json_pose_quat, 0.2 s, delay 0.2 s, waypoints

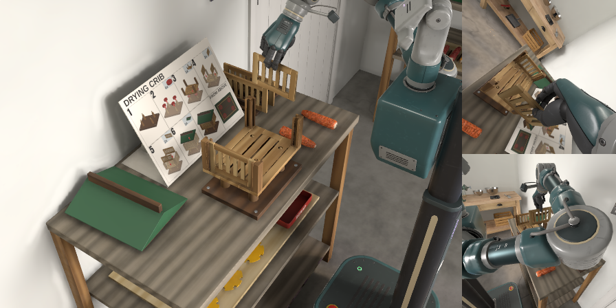R 443 55 1157, 24 -2 -97, -5 100 -4, 3, tips 16 40 124, 21 59 124, 4 58 122, -10 40 66, -22 39 59. Base. Camera -251 1228 2063, 43 -59 -68, -81 -58 -2
{"arm": {"position": [0.443, 0.055, 1.157], "rotation": [0.122, -0.026, 0.992, -0.016], "gripper": 0.003, "thumb": [0.016, 0.040, 0.124], "index": [0.021, 0.059, 0.124], "middle": [0.004, 0.058, 0.122], "ring": [-0.010, 0.040, 0.066], "little": [-0.022, 0.039, 0.059]}, "base": [0.000, 0.000, 0.000]}

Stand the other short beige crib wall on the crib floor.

{"arm": {"position": [0.421, 0.087, 1.157], "rotation": [0.128, -0.026, 0.991, -0.016], "gripper": 0.000, "thumb": [0.017, 0.049, 0.120], "index": [0.020, 0.054, 0.122], "middle": [0.004, 0.054, 0.121], "little": [-0.021, 0.039, 0.060]}, "base": [-0.001, 0.001, 0.000]}
